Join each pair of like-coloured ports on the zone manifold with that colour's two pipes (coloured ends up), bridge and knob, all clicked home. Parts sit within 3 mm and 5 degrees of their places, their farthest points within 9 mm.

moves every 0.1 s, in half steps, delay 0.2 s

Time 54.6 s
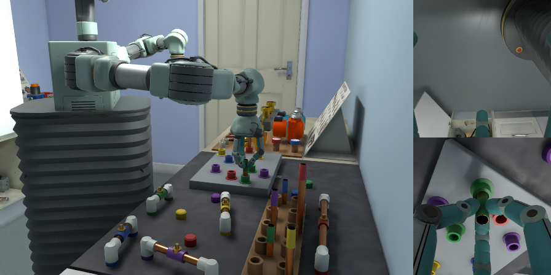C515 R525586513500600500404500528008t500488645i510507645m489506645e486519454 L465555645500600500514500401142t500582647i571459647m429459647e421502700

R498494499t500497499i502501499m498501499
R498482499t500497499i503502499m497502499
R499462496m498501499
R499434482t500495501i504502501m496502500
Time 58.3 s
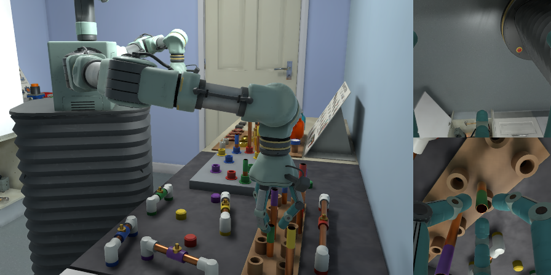C515 R528588422500600500401500511027t500478646i518511646m482511646e459516429 L465555645500600500514500401142t500582647i571459647m429459647e421502700

R499510502t500504500i496498500m504498500
Rt500502500i496497500m503499500
Ri496497500
R498496501t500503499i496498498m504498498
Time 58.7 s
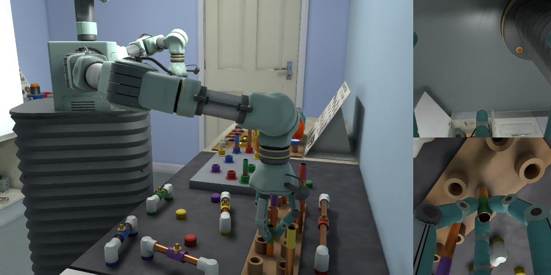C515 R528591422500600500401500511014t500487646i515509647m487507646e459518429 L465555645500600500514500401142t500582647i571459647m429459647e421502700

Rt500507497i492495495m509495495
Rt500511495i488493492m513493492
Rt500510495
hold
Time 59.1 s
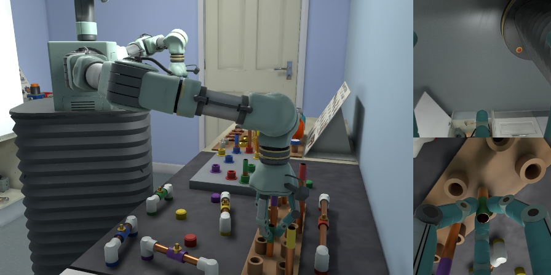C515 R528592422500600500401500511010t500487646i512507646m489506646e459518429 L465555645500600500514500401142t500582647i571459647m429459647e421502700

hold
hold
R497496503m511494493
hold
hold
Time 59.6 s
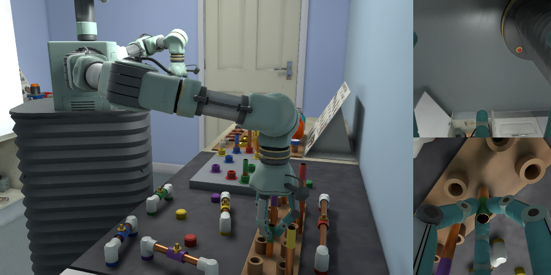C515 R528592422500600500401500511009t500488646i512507646m489506646e459518429 L465555645500600500514500401142t500582647i571459647m429459647e421502700

R497494503
hold
hold
hold
R498482501
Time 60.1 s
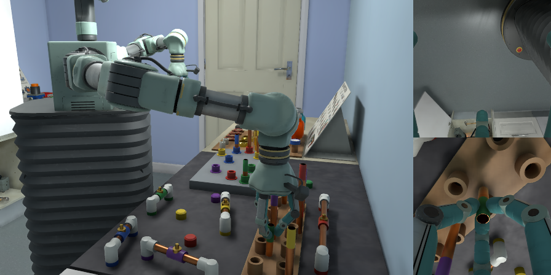C515 R528591422500600500401500511009t500488646i512507646m489506645e459518429 L465555645500600500514500401142t500582647i571459647m429459647e421502700

R499460502
R497424505
R497390511
R497364524
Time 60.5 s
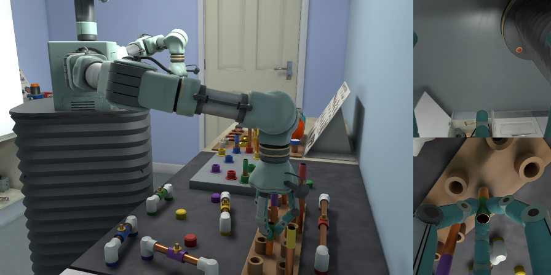C515 R528590422500600500401501511009t500488646i512507646m489506645e459517428 L465555645500600500514500401142t500582647i571459647m429459647e421502700

R498354540500498500500
R500360567
R502374589500496500500
R501402615501496502500
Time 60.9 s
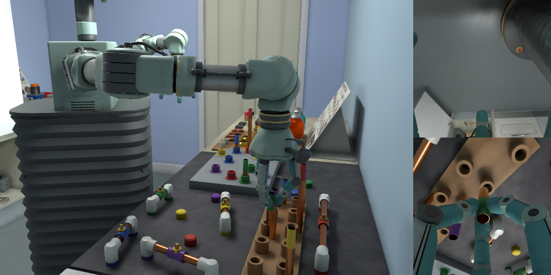C515 R528572425501600500401501511009t500488646i512507646m489506645e457510428 L465555645500600500514500401142t500582647i571459647m429459647e421502700

R503432633501494502500
R503462647501494502500
R503482654500492500500
R502498658e550484539
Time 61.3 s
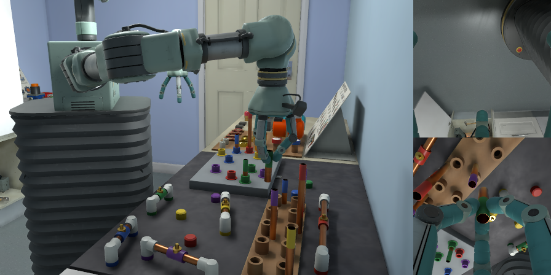C515 R529556438501600500400501509009t500488646i512507646m489506645e459504430 L465555645500600500514500401142t500582647i571459647m429459647e421502700

R502504658500492500500e556488546
R500508659
R500510659500492500500
R502514658
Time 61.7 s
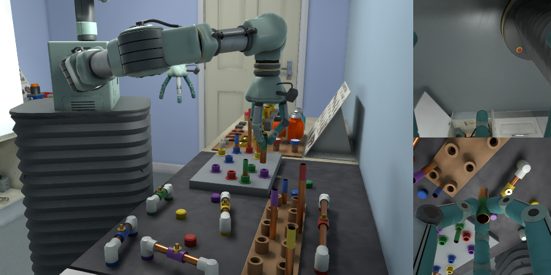C515 R530554464500600500400500505009t500488646i512507646m489506645e466501435 L465555645500600500514500401142t500582647i571459647m429459647e421502700

R502518656502492499500
R502524656
R503526654502492499500
R503532654
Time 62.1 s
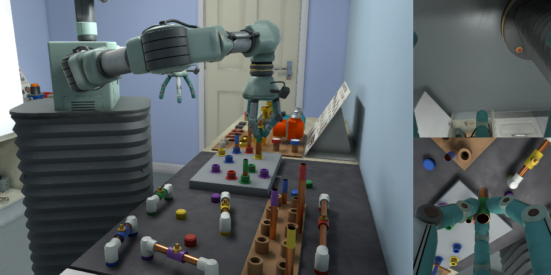C515 R531556489500600499400500501009t500488646i512507646m489506645e476501444 L465555645500600500514500401142t500582647i571459647m429459647e421502700

R502538652500492500500
R501548648
R501556640502494499500
R501566619502494499500
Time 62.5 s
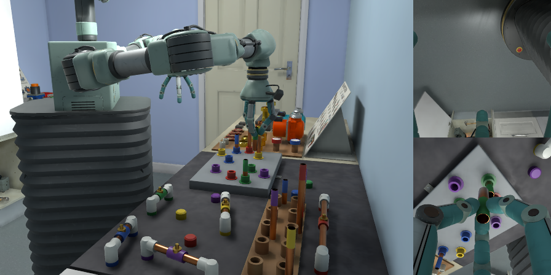C515 R531561513500600499400500498009t500488646i512507646m489506645e487503458 L465555645500600500514500401142t500582647i571459647m429459647e421502700

R499568594
R500560561t500510494i490494494m511495494
R500546534
R500528513
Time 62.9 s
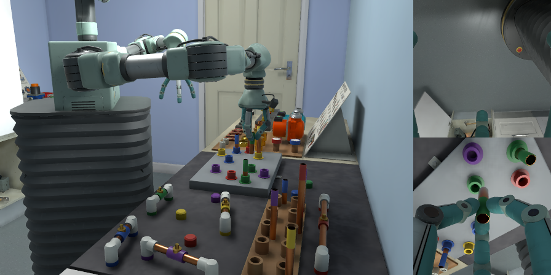C515 R532571533500600499400500494009t500488646i512507646m489506645e495509473 L465555645500600500514500401142t500582647i571459647m429459647e421502700

hold
hold
hold
hold
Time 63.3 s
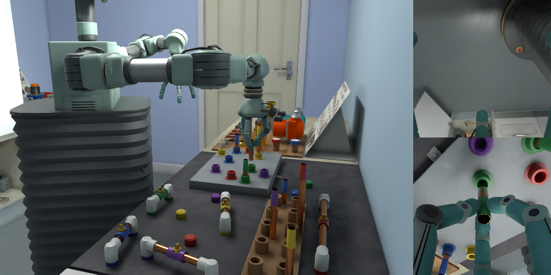C515 R532577538500600500400500494009t500489645i512508646m489507645e497513477 L465555645500600500514500401142t500582647i571459647m429459647e421502700

hold
hold
R498498494
hold
R498498494
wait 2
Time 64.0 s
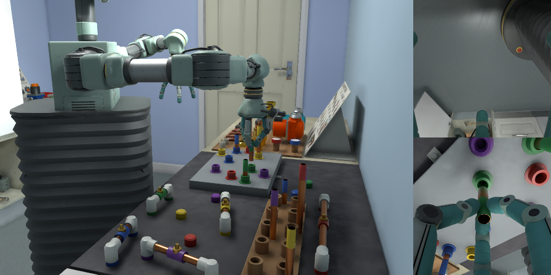C515 R532577537500600500400500494009t500489645i512508646m489507645e497514476 L465555645500600500514500401142t500582647i571459647m429459647e421502700

hold
R499506498498500501500
R500514500
R500520500
R500520500498500501500
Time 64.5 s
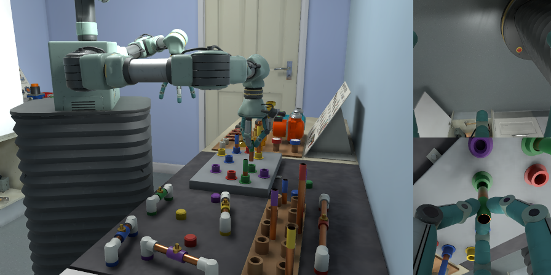C515 R532578537500600500400500494009t500489645i512508646m489507645e497514476 L465555645500600500514500401142t500582647i571459647m429459647e421502700

R499518498
R498518499
hold
R498506499
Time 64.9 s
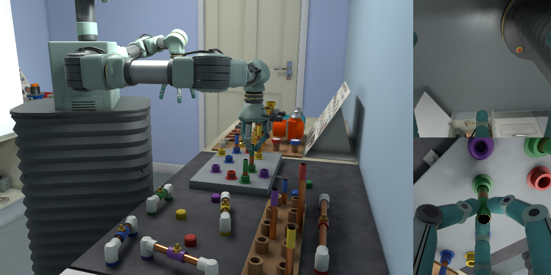C515 R533581537500600498400500494009t500489645i512508646m489507645e497515477 L465555645500600500514500401142t500582647i571459647m429459647e421502700

hold
hold
R498510499t500511494i485492491m514492492
R498522499t500519489i476486483m523486484
R498532499t500522486i472484479m527484479
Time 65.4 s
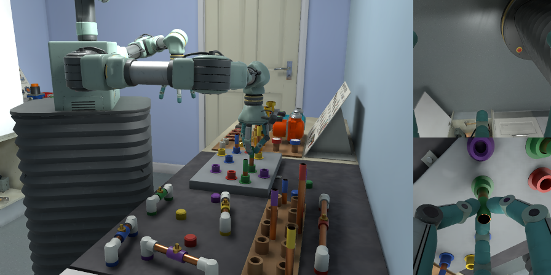C515 R533583537500600498400500494009t500489645i512508646m489507645e497516477 L465555645500600500514500401142t500582647i571459647m429459647e421502700

R499536496i473484479
R499534496
R497536497i474484480
R497538497i473483478m528484478
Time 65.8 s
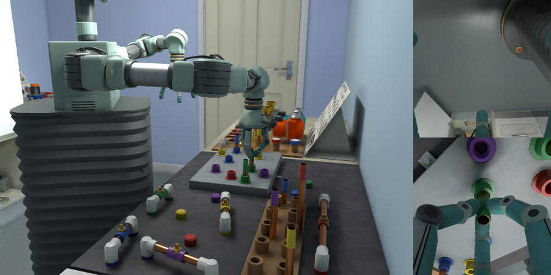C515 R533586537500600499400500494008t500490645i511507645m489506645e497519478 L465555645500600500514500401142t500582647i571459647m429459647e421502700

R497534497t500522486i471482477m529483477
R497524497t500523484i470482475m530482475
R497512497
R497500497
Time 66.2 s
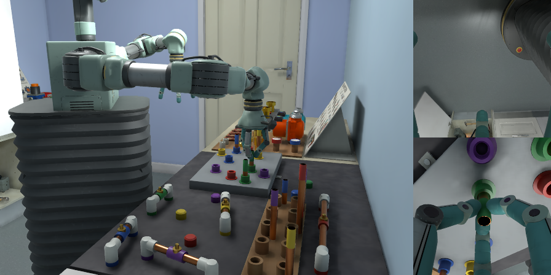C515 R533587537501600499400501494007t500490644i511508644m490507644e497520478 L464554645500600500514500401142t500582647i571459647m429459647e422502700

R497490497
R497488497
hold
hold
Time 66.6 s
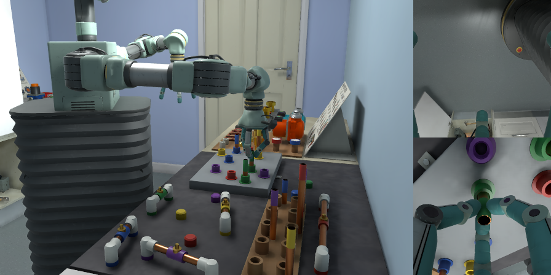C515 R533586537500600498400499494008t500490644i511508644m490507645e497519478 L465555645500600500514500401142t500582647i571459647m429459647e422502700

hold
R498492499t500513493i483490489m517490489
Rt500501500i499500500m501500500
Rt500499500i501501500m499501500
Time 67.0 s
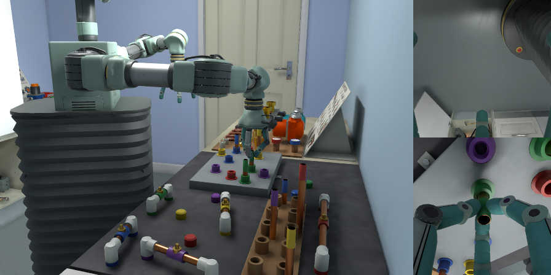C515 R533586537500600498400499494008t500490644i511508645m490506645e497519478 L465555645500600500514500401142t500582647i571459647m429459647e421502700

R498492499t500498499i502501499m498501499
R498482499t500497499i502501499m498501499
R499466496t500502499i499499499m502499499
R504440484500498500500t500497500i502501500m498501500
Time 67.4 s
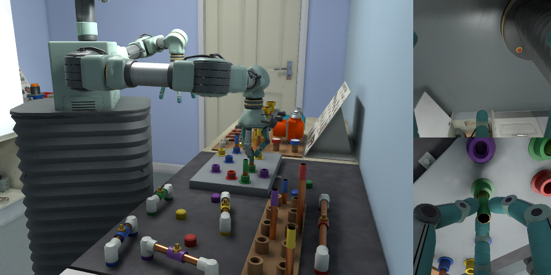C515 R533585537500600498400500494013t500487645i513509645m487508645e497518477 L465555645500600500514500401142t500582647i571459647m429459647e421502700

R508424466500494500500t500496501m497502501
R519434432500490500500
R529458401500486500500t500496501i503501501m497502501
R536484378502482499500t500496501m497501501
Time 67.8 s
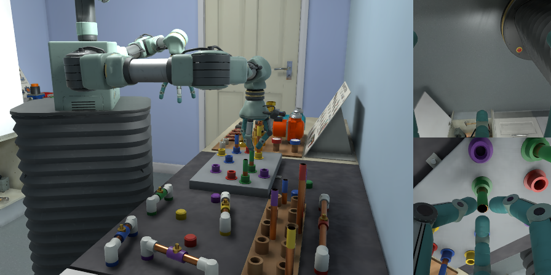C515 R534577535500600498400500492018t500484645i515510645m485509645e497514476 L465555645500600500514500401142t500582647i571459647m429459647e421502700

R539498369502480499500t500496501i503501502
R541508366502480499500
R539514367500482500500
R540520371500482500500i501500500m499501500
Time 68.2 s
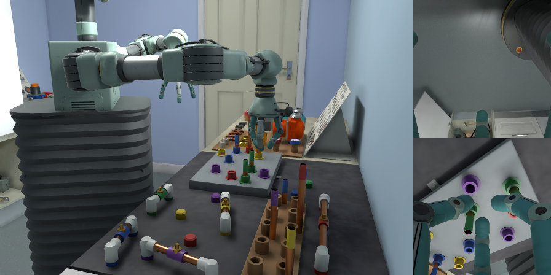C515 R539574517500600499401500483025t500480646i518511646m482510646e493510466 L465555645500600500514500401142t500582647i571459647m429459647e421502700

R537526376500482500500
R533534390500482500500
R528538406500486500500
R518536436500490500500
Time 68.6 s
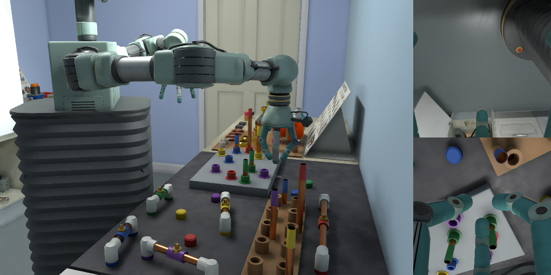C515 R546577497500600500404500474027t500479646i519511647m481511646e488511458 L465555645500600500514500401142t500582647i571459647m429459647e421502700

R509530462
R503518482
hold
hold
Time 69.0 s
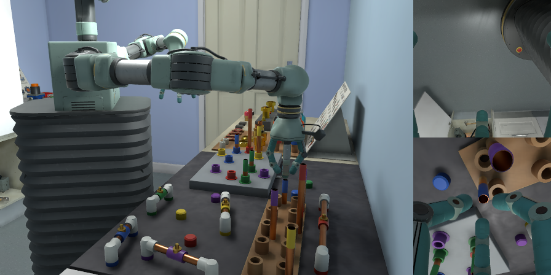C515 R549583487499600500405499468027t500479646i519511646m481511646e487514456 L465555645500600500514500401142t500582647i571459647m429459647e421502700

R498498501
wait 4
R497498503
hold
hold
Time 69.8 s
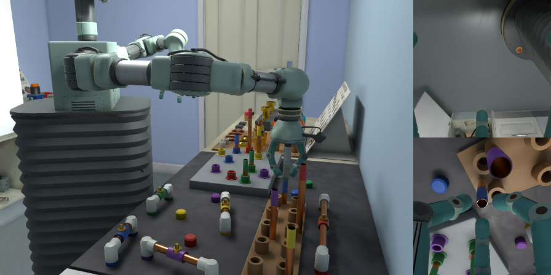C515 R549584486500600500405500468027t500479646i519511646m481511646e486515455 L465555645500600500514500401142t500582647i571459647m429459647e421502700

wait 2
R498510499501500498500
R498522499
R497534497
R498538499t500503500i497498500m503498500
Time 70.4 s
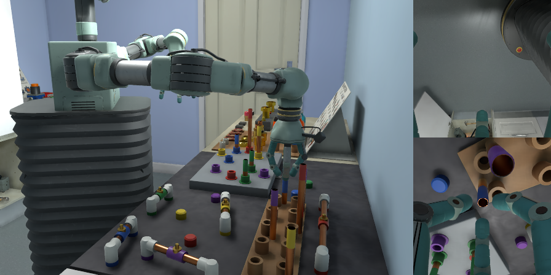C515 R549584487500600500405500468027t500479646i519511646m481511646e487515455 L465555645500600500514500401142t500582647i571459647m429459647e421502700

R499530498t500509500i496498500m508495500
R498520501t500504500i496498500m506497500
R498510501t500504500i496497500m504498500
Rt500503500i496497500m503498500
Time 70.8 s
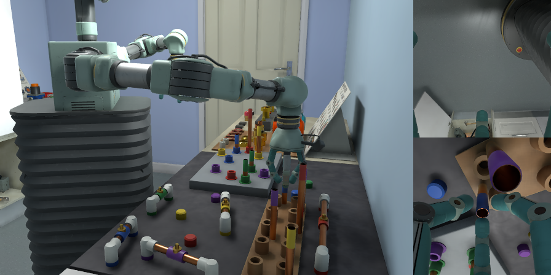C515 R549590487501600500405501468022t500482646i517510647m484510647e486518455 L465555645500600500514500401142t500582647i571459647m429459647e421502700

Ri496497500
Rt500502499i496498498m504498498
Rt500505497i492495495m509495495
Rt500509495i487493492m513492492
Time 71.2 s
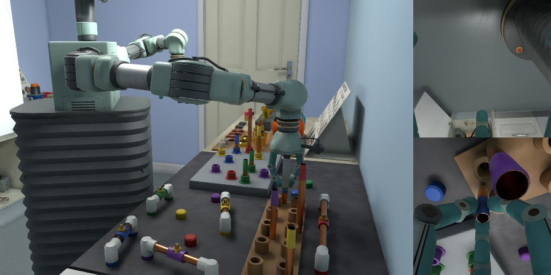C515 R549592487501600500405501468013t500486647i513508647m488507647e486519455 L465555645500600500514500401142t500582647i571459647m429459647e421502700

hold
hold
R496482501
R495464506
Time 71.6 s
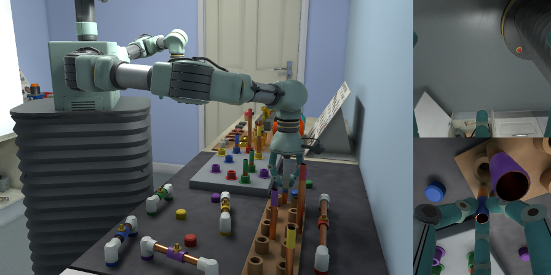C515 R549592487501600500405501468010t500487646i512506646m490506646e486519455 L465555645500600500514500401142t500582647i571459647m429459647e421502700

R487436521
R479414540
R467402564
R459404586
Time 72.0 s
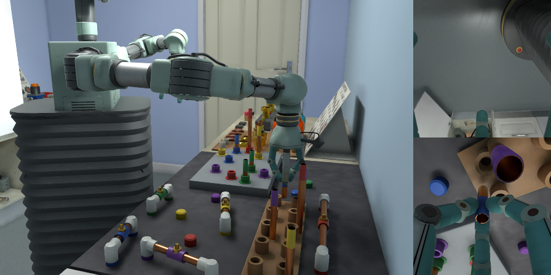C515 R549586488501600500405501468010t500487646i512506646m490506646e486517455 L465555645500600500514500401142t500582647i571459647m429459647e421502700

R452414603
R446428612
R444440619
R443450622
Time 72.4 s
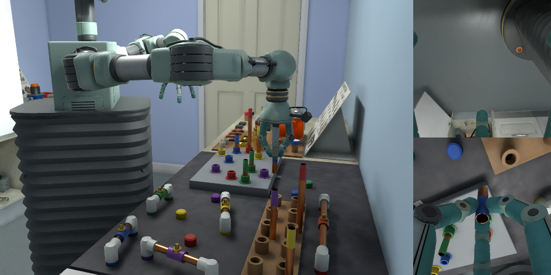C515 R543572501501600500405501468010t500487646i512506646m490506646e487509456 L465555645500600500514500401142t500582647i571459647m429459647e421502700

R440462625
R440470627
R439478629
R439484629
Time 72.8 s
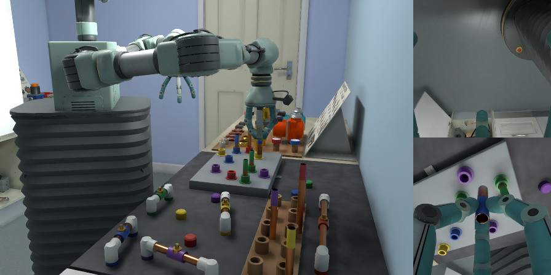C515 R534565520501600500405501468010t500487646i512506646m490506646e490504463 L465555645500600500514500401142t500582647i571459647m429459647e421502700

R439496629
R438508627
R441528622
R445544615
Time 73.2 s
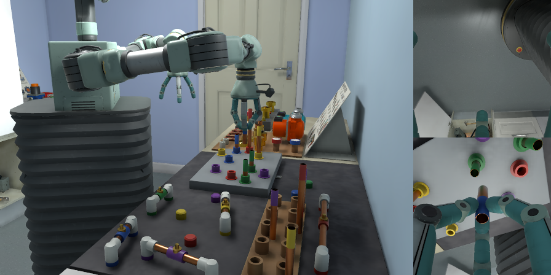C515 R525563541501600500405501468010t500487646i512506646m490506646e495503474 L465555645500600500514500401142t500582647i571459647m429459647e421502700

R454560596
R465566571
R477560542
R487546521
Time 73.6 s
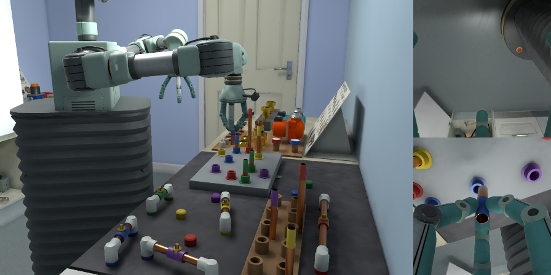C515 R517570558501600500405501468010t500487646i512506646m490506646e500507489 L465555645500600500514500401142t500582647i571459647m429459647e421502700

R494526506
hold
hold
hold
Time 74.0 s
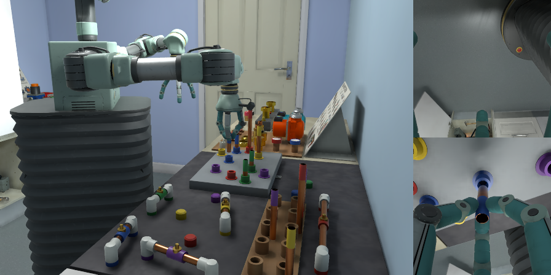C515 R515577563501600500405501468010t500487646i512506646m490506646e501513494 L465555645500600500514500401142t500582647i571459647m429459647e421502700

hold
hold
hold
R498498494
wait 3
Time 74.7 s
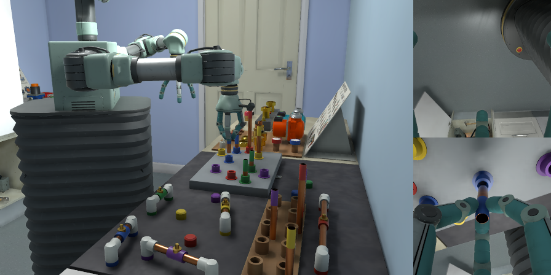C515 R515578562501600500405501468010t500487646i512506646m490506646e501514493 L465555645500600500514500401142t500582647i571459647m429459647e421502700

hold
R499506498
R498514499502500499500t500509495i489494494m510492493
R498518499
R498518499
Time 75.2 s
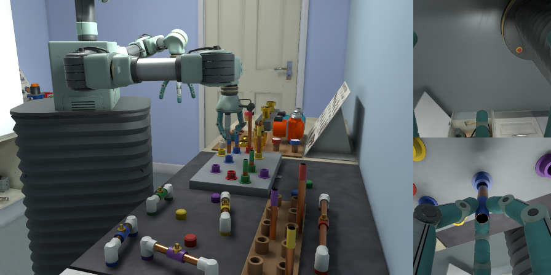C515 R515578562501600500405501468010t500487646i512506646m490506646e501514493 L465555645500600500514500401142t500582647i571459647m429459647e421502700

R499518498
R498518499
hold
R498506499
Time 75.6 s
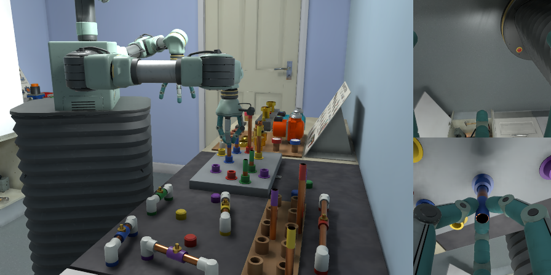C515 R515581562501600501405501468010t500487645i512506646m490506645e501516493 L465555645500600500514500401142t500582647i571459647m429459647e421502700

hold
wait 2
R499510496t500512494i486492491m514491491
R499522496t500520489i476487483m523486483
R499532496t500524485i472484478m528483477e499536502
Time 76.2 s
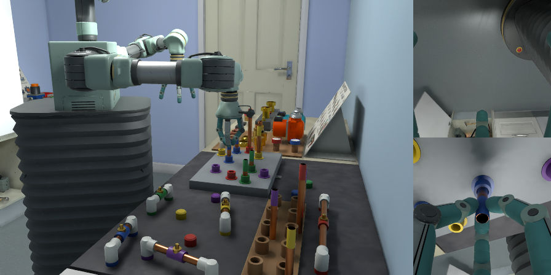C515 R515583562501600501405501468010t500487645i512506646m490506645e501517493 L465555645500600500514500401142t500582647i571459647m429459647e421502700

R498534499i472484478e499534502
R498532499t500522485
R497538497t500522486i473484479m527483478
R496540495t500522486i471484477m529483476
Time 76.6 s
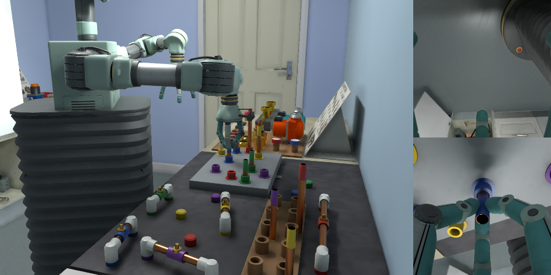C515 R515586562501600501405501468008t500488645i511506645m490506645e501520493 L465554645500600500514500401142t500582647i571459647m429459647e421501700

R499536496t500524485i469483475m530482475
R498526494m530482474
R496514495
R496502495
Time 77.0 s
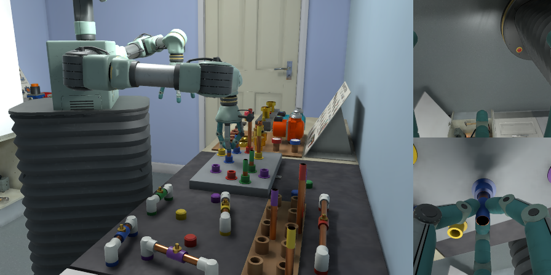C515 R515587563502600502405503469007t500489644i511506644m491506644e501521493 L464554645500600500514500401142t500582647i571459647m429459647e422501700

R496492495
R496490495
hold
R497492497
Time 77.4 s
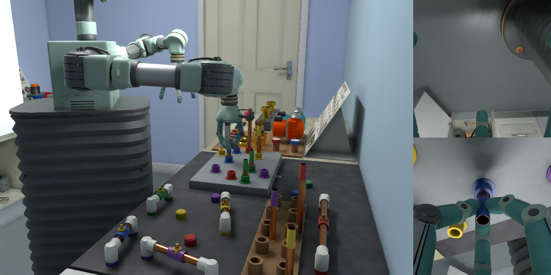C515 R515586562501600501405501468008t500489644i511506644m491506644e501521493 L465555645500600500514500401142t500582647i571459647m429459647e422502700

hold
hold
hold
R497494497t500513493i483490489m517490489
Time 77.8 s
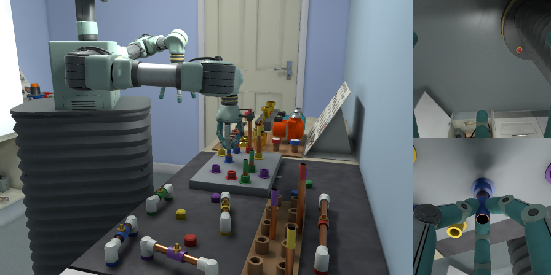C515 R515586562501600501405501468008t500488645i511506645m490506645e501520493 L465555645500600500514500401142t500582647i571459647m429459647e421501700

R499496496t500501500i499500500m501500500
Rt500499500i501501500m499501500
R499494496t500498500i502501500m498501500
R498484499t500497499i503501499m498501499
R498468499t500497499m498501499
R498444499
